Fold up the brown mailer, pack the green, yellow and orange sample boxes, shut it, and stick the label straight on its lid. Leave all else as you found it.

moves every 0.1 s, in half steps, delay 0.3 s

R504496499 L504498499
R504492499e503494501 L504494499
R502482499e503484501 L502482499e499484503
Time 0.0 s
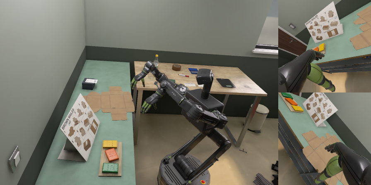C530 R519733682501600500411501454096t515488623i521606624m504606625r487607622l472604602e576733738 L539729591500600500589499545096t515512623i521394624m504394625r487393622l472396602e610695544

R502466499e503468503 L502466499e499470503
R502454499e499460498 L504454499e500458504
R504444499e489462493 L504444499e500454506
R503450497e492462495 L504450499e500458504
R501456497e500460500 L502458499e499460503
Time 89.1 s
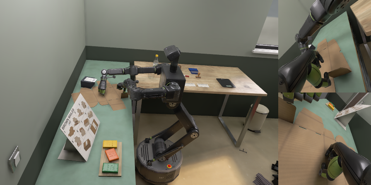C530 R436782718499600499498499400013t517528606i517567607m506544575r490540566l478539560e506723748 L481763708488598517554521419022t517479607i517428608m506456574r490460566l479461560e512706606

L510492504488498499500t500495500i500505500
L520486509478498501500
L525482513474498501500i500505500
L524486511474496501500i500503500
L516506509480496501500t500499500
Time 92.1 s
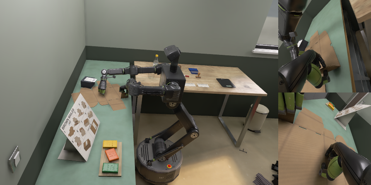C530 R436782718499600499498499400013t517528606i517567608m506544575r490540566l478539560e506723747 L487774710488599494556502417000t518468606i520453603m506456572r490459564l479461558e509704619

Lm500500497r500500497l500500498
Li503512492m500500497l500500498
Lr500499497l500500498
Ri499503505
L498504500t503482488m500500497r500499498l500499498
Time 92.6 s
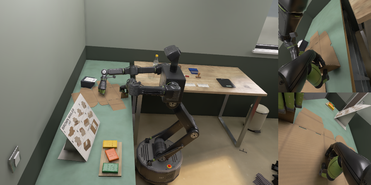C530 R436782718499600499498499400012t517528606i517567607m506544575r490540566l478539560e506723747 L487773710488599494556502417000t517467608i520453605m506454570r490459560l479460554e509704619

Rt500500501 L494500498500500500500
L488494497502500498500
Ri499504505 L480490495502500496500m500500497r499499499l500499499
L474488493502502494500
Rt501500500 L468486491502502494500
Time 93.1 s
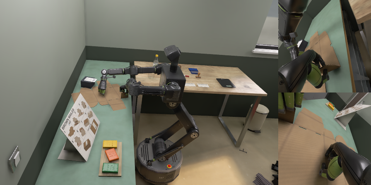C530 R436782718499600499498499400012t517528606i517566608m506544575r490540566l478539560e506723747 L486773710489599495556502417000t517467608i520453605m506453568r490458557l478459552e509704619

Rt501499500 L462486488504502494500t502482488i503513490
L461490486504502492500
L463492484504502492500m500501499
L465494484
L470492489502500498500t501483489i504514487m500501499e500498496
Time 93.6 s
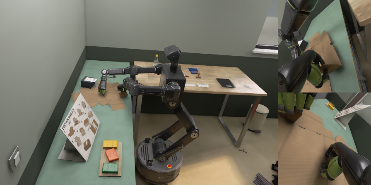C530 R436782718499600499498499400012t517528607i517567608m506544575r490540566l478539560e506722747 L482770709495600498553500415000t519466607i520452607m506453565r490457556l478458551e509702617

Ri499504504e502508502 L478486493502500498500e500490498
L484480495i504515486m500501499
L490476498
L490472500
L492474502
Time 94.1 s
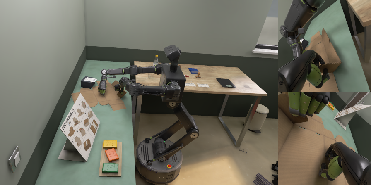C530 R436782718499600499498499400013t518527606i517566607m506544575r490540566l478539560e506722747 L477768706500600499551499414000t519466607i520452607m506454564r490457556l478458551e510702615

Rt500500501
hold
Rt499500501i498505505
hold
Lt501487492i503512489
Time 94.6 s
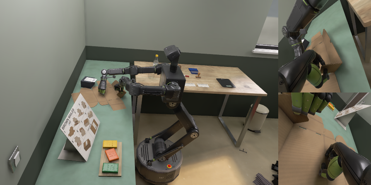C530 R436782718499600499499499400012t518527606i517566607m506544575r490540566l478539560e506722748 L476767706500600499551500414000t518466608i520452607m506455563r490457556l478458551e510701614

L496490502t500495498i501504497
L498496502t500501500i500499500
L500498502t500503500i499497501
Lt500505499i499495501
L498494500t499512499i497482500m500502504r500501502l500502504
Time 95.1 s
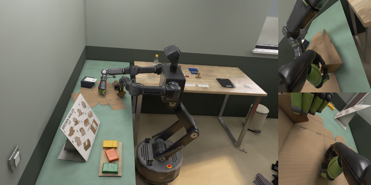C530 R436782718499600499498499400012t517528606i517566608m506544575r490540566l478539560e506722748 L476767707499600500552500414000t518467608i520452607m506455563r490457556l478458551e510701615

L500490500t499507499i498484500m500501504r500502506l500501503
L500484500t500500499i499489500m500500506r500501504l501502506
L502474500t500495499m500500506l501500503
L502458500m500500506r500500502l500500503
L500450500m500501505l500500502
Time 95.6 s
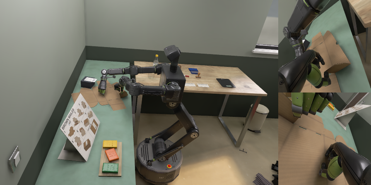C530 R436782718499600499498499400012t517528606i517566608m506544575r490540566l478539560e506722748 L476765707499600500552500414015t517476607i517435608m506456567r490459561l478460554e510700615

L500466500t500499500
Lr500500502
Ri499505504 Lr500500502l501500501
hold
Lr500500502l501500501
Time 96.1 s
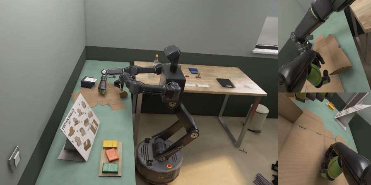C530 R436782718499600499498499400012t517528606i517566608m506544575r490540566l478539560e506722748 L476757707499600500552500414011t517471606i518435608m506457574r490459563l478460558e510696614

hold
Rt500499500i498505505 L493500480500498500500t500495500i500505500r500501501
L480500447500496500500r500501501e510498458
L472502421500494498500i500505500e515500443
L470502415500494498500i501505500e517506441
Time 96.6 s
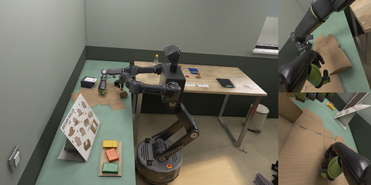C530 R436782718499600499498499400012t517528606i517567607m506544575r490540566l478539560e506722748 L475757705499600500552500415009t518471606i518435608m506457574r490459566l479460559e510697613

L468506418500496500500t500499500i501505500e519512443
L463514422500496500500t500503500i501505500e516518453
L459522428t500504500i500505500e516524459
Rt500500501 L455528432i500505500e511528470
L453534434t500497499i500502498e507532480
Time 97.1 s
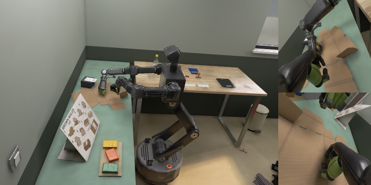C530 R436782718499600499498499400013t517527606i517566607m506544575r490540566l478539560e506723748 L467759683500600500556500417001t518466606i519443608m506457574r490460566l479460559e515699597

L451534434t501490497i502506496m500500498r500499498l500500499e507534482
Ri498506505 L460546446t500495500i500502500m499500500r501500500l500501500e504536490
L477564467t500497501m500500501e502540498
L493560488t499498502r500500501l500500501e498534506
L498528498t500497500
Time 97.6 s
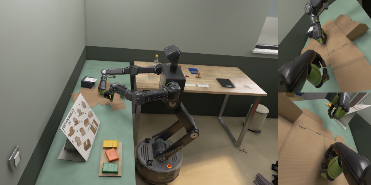C530 R436782718499600499498499400013t517527606i517566608m506544575r490540566l478539560e506723748 L454769666500600500557500418000t518463605i520450606m506457573r490460565l479461559e518707591

Lt500495500
Rt500501500 Lt500498499i500502499
L500498502t501492496i502508495m500500498r500500498l501500498
Lt501496497i501505497m500500497r500500497
Lt501498499i501502499m500500497r500500497l501500497
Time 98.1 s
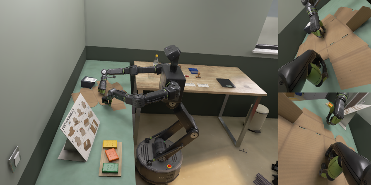C530 R436782718499600499498499400013t517527606i517567608m506544575r490540566l478539560e506722747 L453777664500600500557500418000t517460607i519448608m507457574r490460566l478461560e518712591

Li500502499m500500497r500500497l500500497
L500498502t500498499i500501499m500500497r500500497
Rt501500501 Lm500500497r500499498l500499498
Lt500499499r500499498
L500500502r500499499
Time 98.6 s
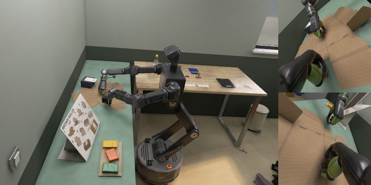C530 R436782718499600499498499400012t517528606i517567608m506544575r490540566l478539560e506722747 L453777664500600500557500418000t518461606i519449608m507457570r490460562l479461556e518712592

L500502502
R506518506 L498516506
R506516506t500499500 L495528512
L500532510
L504526506
L508514506
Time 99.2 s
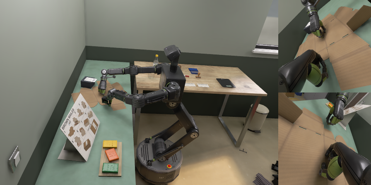C530 R436782718499600499499499400012t517528607i517567608m506544575r490540566l478539560e506722747 L453779665500600500557500418000t517461606i519449608m507457568r490459560l479460555e517714593

Ri499505504 L510506506
L512504505t501492495i501506496
R506516504i499504504 L512504505t502485491i503512492m500499499
Lt503483489i504514490m500500498r500499498l500499498
L506504500t503483490i503515490m500500497r500499497
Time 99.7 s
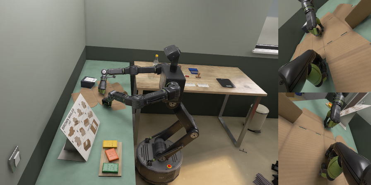C530 R436782718499600499498499400013t517527607i517567608m506544575r490540566l478539560e506722747 L453783666500600500557500418000t517461606i519450607m507457568r490459560l479460555e517715594

Lm500500497
Rt500501500 Lm500500497r499499498l500500498
Lm500499498r499499498l500500498
L506506500m500499498
Ri499504504 L508506500t502486491i503513491m500499498r500499498l500499498
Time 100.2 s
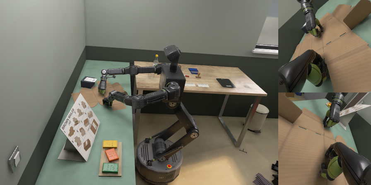C530 R436782718499600499498499400013t517527607i517567608m506544575r490540566l478539560e506722747 L454783667500600500557500418000t517460606i520450607m507456565r490458558l478459553e517715593

L510506500t502490494i502509494m500499497r500499498l500499498
L512506501t501495497i501504497r500499498
R510516506 L510506500t500500499i501500500m500499498r500499498l500499499
R512516507t500499500 L510504500t500501499m500500502r500500501l501501502
R514516507 L514504503m500501504r500501503l501501503
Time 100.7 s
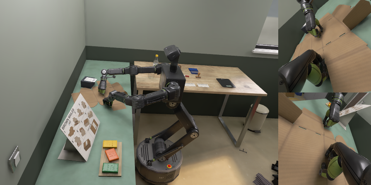C530 R436782718499600499498499400012t517528606i517567608m506544575r490540566l478539560e506722747 L455783667499600500557501418000t517460606i519450607m507455561r490457555l478458550e517715593

R516516507i499503504 L516504503m500502505r500502505l501502504
R518516507 L518504503i500501500m500501504l501501503
R520516505 L518506505t501493496i501507496m500501504r500501503l501501503
R520516507 L520506505t502487492i502513491m500500501r500500501l500500501
R518516507 L522506507t503484491i502516489m500500499r500500499l500500499
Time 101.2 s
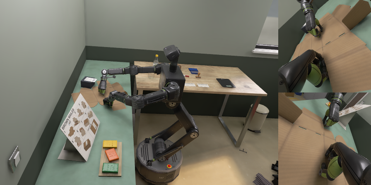C530 R436782718499600499498499400013t517527606i517567608m506544575r490540566l478539560e507724753 L456783666500600500557501418000t517461605i520448607m507456565r490458558l478459552e518714592

R520516507 L532506511t502488493i500513491m500500497r500499497
R520516507 L524504509t502493496i501509495m500500497l500499498
R518516507 L520504509t502498499i501504498m500500497r500499497l500499498
R516516507 L522506511t503492495i502509494l500499498e496498506
R518516507 L522508511t504486491i504515490m500499499
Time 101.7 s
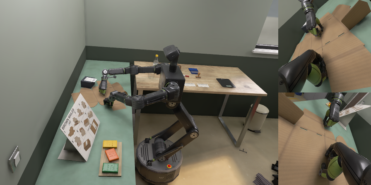C530 R438782718499600499498499400013t517527606i517567608m506544575r490540566l478539560e508725757 L457783666500600500558500419000t516458604i519449606m507456566r490458559l478459553e518714591

R518516507 L524508511i504515489
R518516507 L526508511
R520516507i499504503 L528510511t504486491i504516489
R520516507 L529510513
R520516507 L533510514t504485491
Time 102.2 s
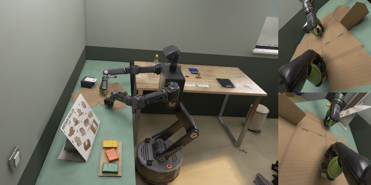C530 R439782718499600499498499400013t517527606i517566608m506544575r490540566l478539560e509726760 L458783666499600501558501418000t516458605i519448607m507455563r490457556l478458551e519713590

R520516507i499503503 L533512514
L535512514t504486490i504517488
R518514507
hold
hold
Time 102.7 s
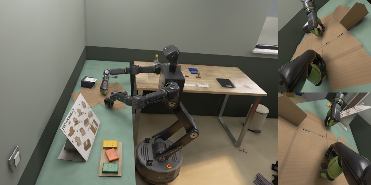C530 R441782719499600499498499400013t517527606i517567608m506544575r490540566l478539560e511727764 L458782666498600501558502419000t515457606i519448608m507455563r490457556l478458551e519712589

Lt505486490
Ri499502503
hold
Ri499501503
hold
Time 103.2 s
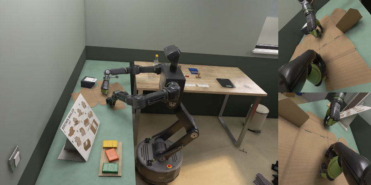C530 R443782719499600499498499400013t517527606i517568608m506544575r490540566l478539560e511727764 L462782667499600501557501418000t515458605i519449607m507455563r490457556l478458551e519712589

hold
R502514506t500501500 Lt505486491i503514490m500499499r500499499
Lt503491495i502509494m500499498r500499498l500499498
Ri499504503 Lt503495497i501505497m500499497
R502504506 Lt502500500i501500500r499499498
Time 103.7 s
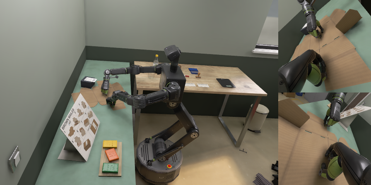C530 R443782719500600499498499400012t517527606i517565608m506544575r490540566l478539560e510727763 L462782668499600501557501418000t515458605i519450607m507455563r490457556l478458551e519713589

R502492506 Lt502501501i500499501m500501502r499500501l501501502
R495488516502512500500 Lt502501501i500499501m500501505r500501504l501502504
R489490528500528500500 Lm500502506r500502505l501502504
R486496535500536500500i500499498 Li500498501m499501505l501501503
R486498537500536500500i501497497 Lr500501502l501500502
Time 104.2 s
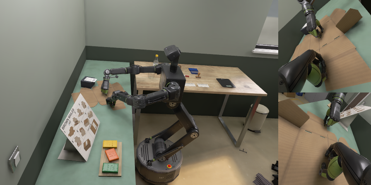C530 R442781720500600500498500400013t517528606i517568610m506544575r490540566l478539560e511727765 L462782668499600501557501418000t516460604i520450606m507455561r490456554l478458550e519712589

R484496535500536502500 Lr500501502
R482496535500536502500 L506514498498500498500m500500501l500500501
R484498535500536500500 Lr500500501
R484498535500536500500
R484498535500536500500
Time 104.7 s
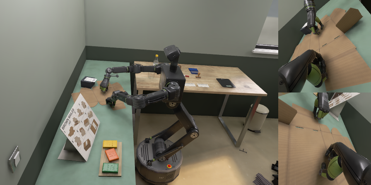C530 R438781729500600500465500406012t517528606i517567608m506544575r490540566l478539560e515727774 L462782668499600501557501418000t516460603i520449605m506456567r490459560l479459554e519712589

R484498533500534500500
R491506522500524502500e505496514
R498518508
R500520502 Lt501501502
R502518498
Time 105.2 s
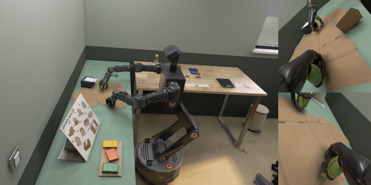C530 R434781738500600500439500421012t517528606i518567608m506544575r490540566l478539560e518727779 L462782668500600501557501418000t517460603i520449605m506456568r490459560l478459554e519712589

R502518500t500500501 Li500499502
R504518500t500499501
Rt500501501i500499501m500500499l501500499 Lt501494497i501504499m500500501l501500501
Rt500504500i500496500m500500497r500500497l501500497 Lt502487493i502510496m501500500l501500500
Rt500503500i500497500 Lt502483490i502514492m500500498r500499498l500500499
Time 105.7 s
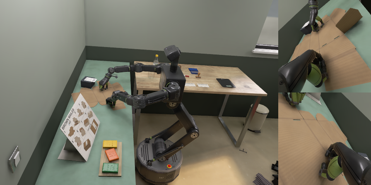C530 R433783739499600500435499424012t517528605i518566606m506544575r490540566l478539560e518728779 L462782668500600501557501418000t517461605i520449605m506456568r490459560l478459554e519713589

Rm500500497r500500497 L500504494t503484491m500500497l500500498
Ri500500501m500500497r500500497l500500497 L490490490t503484491m500500497r500499497
Rt500500501m500500497 L482468489i503514491m500500497r500499497l500499498
Rt500499502i499502502m500500497r500501498 L478446489t503484490m500499498
Rt500498502m500500499r500501500l500501500 L486454493m500499498
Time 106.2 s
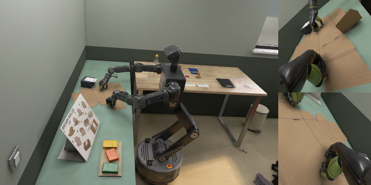C530 R433783739499600500435499424008t517531604i518563605m506544571r490540563l479539557e518728779 L462781667500600501557500418000t517460605i520450606m506456566r490458559l478459553e519712589

Ri499503502m500500501r500501501l500500501 Lt503483490i503515490l500499499
Rt500497502m500500502r500500502l500500502 L500496500t503486491i503512491m500499498r500499498l500499498
R500498500500500500500m500500503r500500502 Lt502491494i502508494m500499497
Rr500500502 Lt501496497i501504497r499499498l500499498
R502500500m500500502l500500501 Lt501500499i501500500r499499498
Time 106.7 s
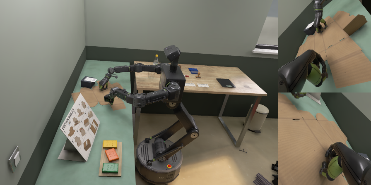C530 R433783738499600499435499424008t517531604i518564605m506544569r490541561l479540556e518728779 L458774665500600500557500418000t517459606i520450607m507455563r490457556l478458551e519710589

Li501499500m500501503r500501501l501501502
Ri500500501 Lt501500499i500499500m500501505r500502503l501502503
Lm500502506r500502505l501502504
R504508500t500499501i500501501m500500502r499500502l500500502 Lm500501504l501501503
R508518500502498498500 L504500498t501496498i501503498m500501503r500501503l501501503
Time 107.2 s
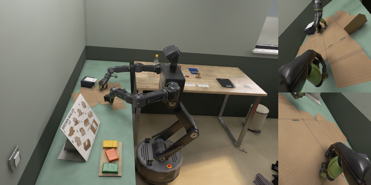C530 R432783739499600499435499424011t517529605i518565606m506543572r490541564l478540558e519727780 L458774665500600500557500418000t517461606i520449607m507455562r490457555l478458550e519709589

R510522502502496496500m500500502r500500502 Lt502489494i502509494
R508522504t500498502r500499501l501500501 L502500498500498502500t503484490i503514490m500500499r500500499l500500499
Ri499501503 L500500500t502488493i502510494m500500497r500499497
Ri499501503 L500500502500500500500t502493496i502506497l500499498
Rt501497503 Lt501498499i501501500m500500497r500499497l500499498
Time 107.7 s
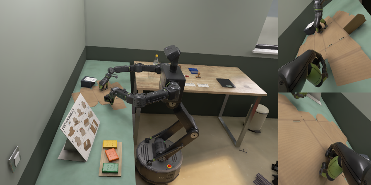C530 R433783739499600499436499423010t517529604i518565606m506543574r490541566l478539559e518728779 L458774665500600500557500418000t517460605i519449606m507456567r490459560l479460555e519709589

Ri499502503 Lt500501500i500499501l500499498
R506522504 Lt500502501i497497502
Rt500498503 Lt500511510i497488512m500503510r500502503l501501500
Rt500498503i499502503 Lt497527518i498466520m498493539r500506523l503507512
Lt498544517i500451515m497461558r498484557l503501539
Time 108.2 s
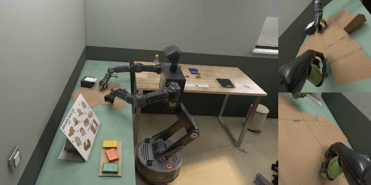C530 R433783739499600499436499423011t518528605i518565606m506543574r490540566l479539560e518728779 L458774665500600500557500418000t517461605i521449607m507456563r490457556l478458551e519710589

Ri499503503 Lt497541508i503457504m497436550r495447562l497470556
Rt500497503 Lt501527500i503477497m499443525r497436543l489434540
Lt500512498i502492498r499452512l489440517
Lm501490499r501480499l498462495
Lr501489498l501489495
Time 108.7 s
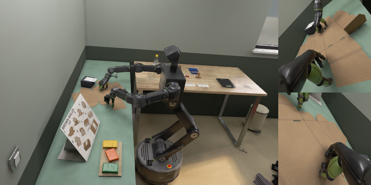C530 R433783739499600499436499423012t518528606i517566607m506543574r490540566l479539560e518728779 L458774665500600500557500418085t515505624i520398625m503413625r487432619l476452601e519710589

Rt499498503 Lt500491502i500506502m500504500r500502499l502507503
Rt499498503i499502503 L498498502502502498500t500495502i499505502r500503499l501506503
L496496502502504496500t500491501m500505500r500504500l501513504
L496496502502504494500t500495500i500504500m500505500r500505500l500503501
L496496504502502494500i500502500m500505500r500505500l500506501
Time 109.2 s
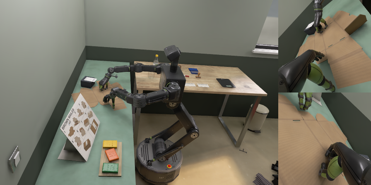C530 R433783739499600499436499423012t517528606i517566607m506543574r490540566l479539560e518728779 L458774665500600500557500418096t515509624i522396625m504397625r487399622l472403606e519710589

L496498504502502496500t500496500i500500499m500505500l499501499
L496498504502504496500t500495500m500505500r500505500l499501499
L494498502502504496500t500495500i500496498m500505500r500505500l499498499
L494496502502502494500t500495500i500494498m500505500r500505500l499497498
L496496502502502494500t500495500i500491498m500505500r500505500l499497498
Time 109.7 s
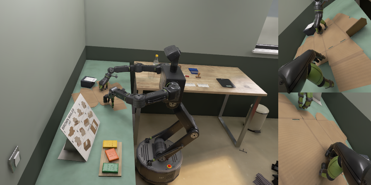C530 R433782738499600499436499423012t517528606i517566608m506543574r490540566l479539560e518728779 L457773666504600503554500416081t515501624i521405627m504404625r487406622l473417611e518712590

Ri499501502 L496496504502504496500t500495500m500505500r500505500l499492498
Rt500498503 L496498504502504496500t500495500m500505500r500505500
L496498502502502496500t500496500m500505500r500505500
L496498502502502496500t500496500m500505500r500505500l500497499
Ri500501502 L496496502502504496500t500496500m500505500r500505500
